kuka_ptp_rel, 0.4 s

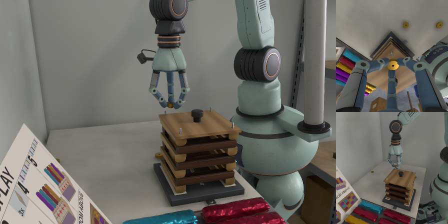R joints -23 -1 121 -4 52 -167, 320 136 221, -1 0 -100, -98 -22 1, 22, tips 0 -16 145, 14 13 147, -19 10 148. Torso joints 248. Base. Camera 537 885 444, -26 -92 -31, -96 27 0

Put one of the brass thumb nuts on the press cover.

PTP_REL {A1 1.50, A2 0.70, A3 -0.25, A4 -0.21, A5 -0.97, A6 -1.39}
GRIP(6.8)
